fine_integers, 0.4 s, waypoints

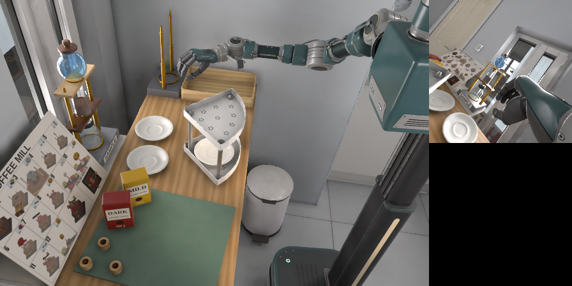R 643 -363 227, 62 34 -70, 62 33 71, 17, tips 15 30 124, 21 62 125, 4 62 125, -13 63 121, -28 65 109. Base. Camera 513 806 993, 0 -73 -69, -100 -5 5
64262,-36297,22652,13218,22207,9348,1689,1515,3043,12440,2064,6222,12524,410,6240,12529,-1273,6323,12145,-2776,6539,10938,0,0,0

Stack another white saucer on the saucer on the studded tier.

64345,-36269,12424,13241,22214,9316,1681,1529,3008,12474,2063,6237,12529,402,6219,12483,-1242,6318,12127,-2750,6510,10935,2,-9,1
